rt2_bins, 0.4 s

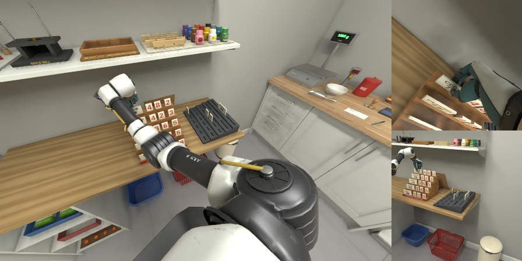R 716 -221 248, 5 -4 -100, 96 -26 6, 12, tips 15 33 125, 24 60 125, 7 60 125, -10 40 62, -22 40 55. Base. Head -45 46. Camera 51 -60 686, 49 -49 -72, -70 -71 0

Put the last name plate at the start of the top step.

0 127 128 133 128 128 128 223 128 128 128 128 128 128 128 128 128 128 128 130 129 128 130 128 128 128 128 128
